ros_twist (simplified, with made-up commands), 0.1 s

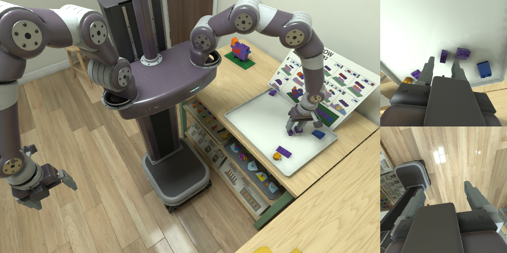R 239 -499 236, 0 0 -100, 0 -100 0, 94. L 421 451 58, -1 0 -100, 49 87 -1, 43. Base. Camera 654 -273 866, -51 32 -80, 55 83 -2

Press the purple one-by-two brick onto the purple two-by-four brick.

right_twist: {linear: {x: 0.000, y: 0.000, z: 0.000}, angular: {x: 0.00, y: 0.00, z: 0.00}}
right_gripper: {position: 0.094}
left_twist: {linear: {x: -0.004, y: 0.001, z: 0.001}, angular: {x: 0.00, y: 0.00, z: 0.00}}
left_gripper: {position: 0.043}
cmd_vel: {linear: {x: 0.000, y: 0.000}, angular: {z: 0.00}}
